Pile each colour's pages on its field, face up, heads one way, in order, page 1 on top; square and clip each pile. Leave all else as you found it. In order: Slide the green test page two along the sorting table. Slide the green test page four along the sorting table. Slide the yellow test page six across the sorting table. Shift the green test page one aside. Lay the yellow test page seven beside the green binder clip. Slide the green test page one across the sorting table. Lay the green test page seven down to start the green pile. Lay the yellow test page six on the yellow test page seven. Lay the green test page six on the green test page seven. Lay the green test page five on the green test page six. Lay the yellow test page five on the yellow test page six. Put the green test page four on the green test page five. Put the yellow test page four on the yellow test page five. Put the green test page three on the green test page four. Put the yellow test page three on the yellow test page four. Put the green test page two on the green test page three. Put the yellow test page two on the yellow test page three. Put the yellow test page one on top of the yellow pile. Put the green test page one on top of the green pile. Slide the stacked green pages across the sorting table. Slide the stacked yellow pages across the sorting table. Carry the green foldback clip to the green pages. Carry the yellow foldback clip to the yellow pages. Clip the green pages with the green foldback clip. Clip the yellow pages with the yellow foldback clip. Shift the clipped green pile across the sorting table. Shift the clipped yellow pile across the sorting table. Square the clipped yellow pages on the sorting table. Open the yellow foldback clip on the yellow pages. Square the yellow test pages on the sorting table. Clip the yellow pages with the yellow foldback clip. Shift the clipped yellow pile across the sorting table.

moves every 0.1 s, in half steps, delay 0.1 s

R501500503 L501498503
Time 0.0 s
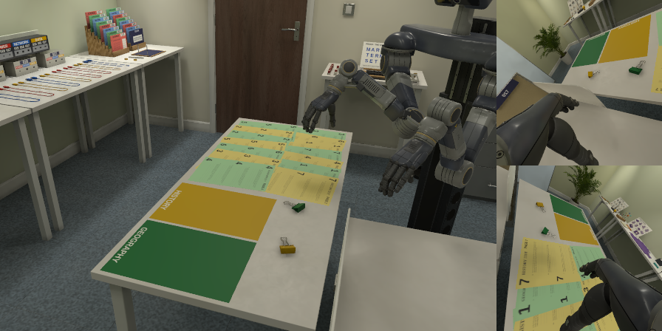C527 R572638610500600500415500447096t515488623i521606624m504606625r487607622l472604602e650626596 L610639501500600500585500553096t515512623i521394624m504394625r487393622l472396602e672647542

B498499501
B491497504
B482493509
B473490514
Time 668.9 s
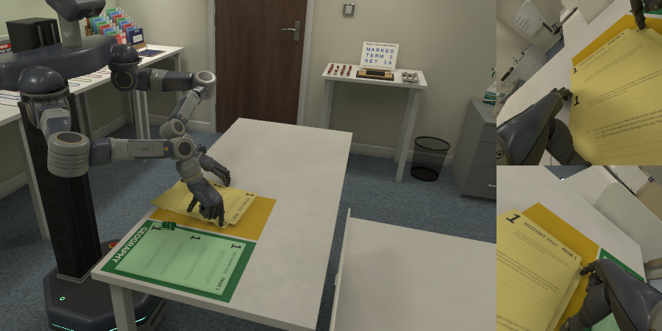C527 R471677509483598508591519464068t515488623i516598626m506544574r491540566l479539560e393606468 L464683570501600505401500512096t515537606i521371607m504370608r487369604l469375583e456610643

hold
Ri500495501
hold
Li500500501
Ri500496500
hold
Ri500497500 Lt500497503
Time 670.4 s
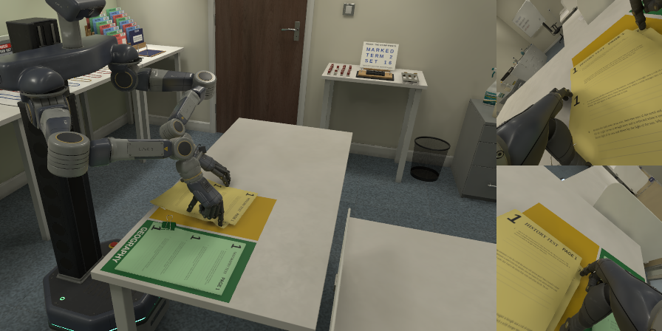C527 R471677509483598508591519464067t515488623i515596626m506544574r491540566l479539560e393606468 L464683570501600505401500512096t515537606i521370607m504370608r487369604l469375583e456610643

Ri501495501
Ri501496500
Ri501497500
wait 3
R495500502i500495501
R495490502
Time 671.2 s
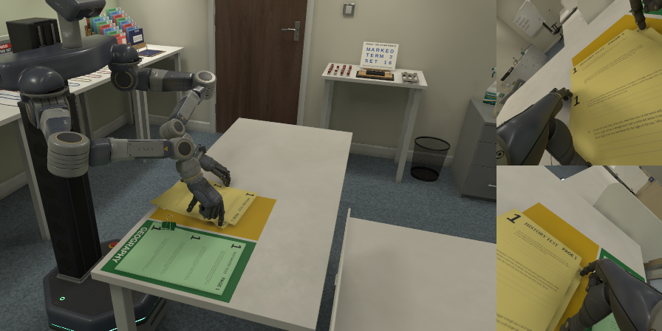C527 R471677509482598508591519464068t515488623i516597625m506544574r491540566l479539560e393606468 L464683570501600505401500512096t515537606i521370607m504370608r487369604l469375583e456610643

R497468503i500495501
R497450507i500505500e504474502
R491456525495500496500i500511498e507470503
R486474537493498490500i500512497e509480504
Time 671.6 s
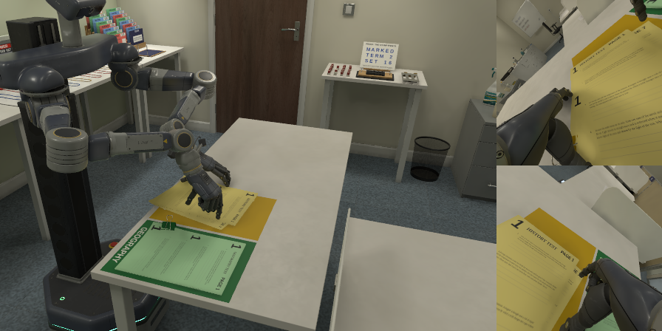C527 R470669510482598508591520464067t515488623i516596626m506544574r491540566l479539560e393603468 L464683570501600505401500512096t515537606i521370607m504370608r487369604l469375583e456609643

R489488526 Le493538510
R497494507498500499500 Le485566520
Le479574519
R499500502 Le474576515
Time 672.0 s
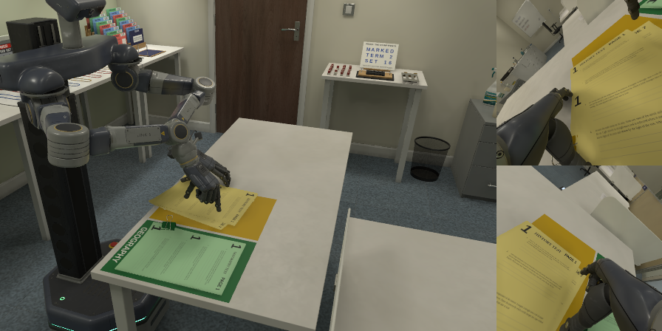C527 R469667515485599505592516464070t515488623i516601625m506544574r491540566l479539560e394600469 L464683570501600505401500512096t515537606i521370607m504370608r487369604l469375583e454616645

Le470576513
Le465574509
Li500502501e463570505
R493502516497500497500 L499502502e470554500
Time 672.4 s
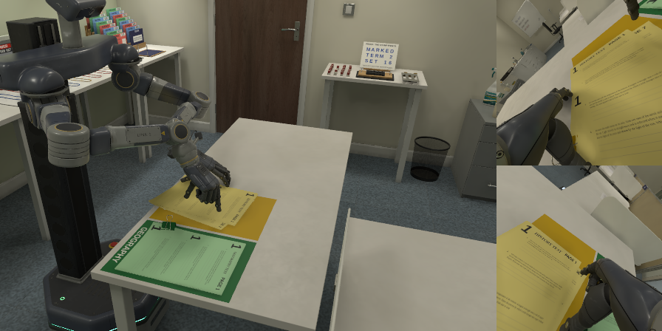C527 R469667515485599505592516464070t515488623i516601625m506544574r491540566l479539560e394600469 L464683570501600505401500512096t515537606i521370607m504370608r487369604l469375583e448632648

R483506547491500490500 L499494502e486526498
R476510570488498484500 L498472504t501496502e502498496
R472510577484498482500 L498442504e514478493
R477506562487498485500 L497432503500504500500t500501499i500499500
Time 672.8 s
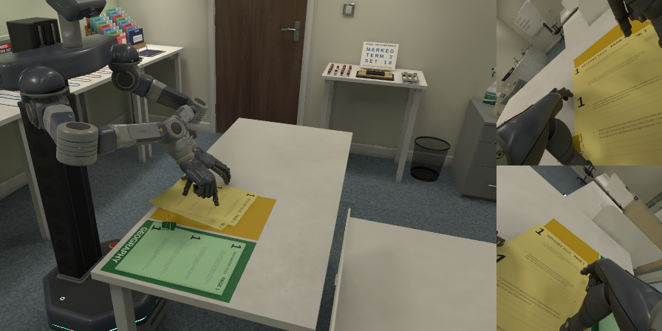C527 R465669525494600498593505464070t515488623i516601625m506544574r491540566l479539560e398600471 L464679570501600505401501512096t515534608i521372608m504370608r487369604l469375583e445638648

R487502529 L496446505498510499500t500503498i500499499
R495500507 L495466507496518498500
R498500499 L494476508496528498500
L493482510496534498500
